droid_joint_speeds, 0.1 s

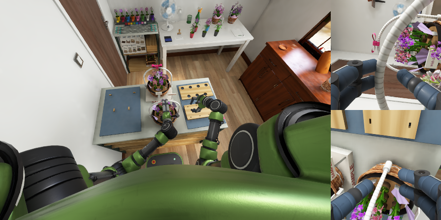R joints 24 -12 120 43 -67 148, 466 -263 227, 23 30 -92, -95 -16 -29, 31, tips 0 -25 145, 12 24 146, -12 24 147. L joints -56 -8 106 -45 -68 62, 491 -53 292, 100 -1 5, 5 0 -100, 23, tips 0 23 146, 12 -17 145, -12 -18 145. Torso joints 817. Base. Camera 92 -8 963, 45 -6 -89, -13 -99 0

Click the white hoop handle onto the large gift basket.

[0.50, 0.12, -0.36, -0.03, -0.14, -0.56, 0.75, 0.000, 0.000, 0.000, 0.000, 0.000, 0.000, 0.000, 0.000, 0.000, 0.01, 0.00, 0.12, 0.03, -0.07, -0.09, 1.00, 0.000, 0.000, 0.000, 0.000, 0.000, 0.000, 0.000, -0.013, 0.008, 0.002, 0.000, 0.000, 0.00]
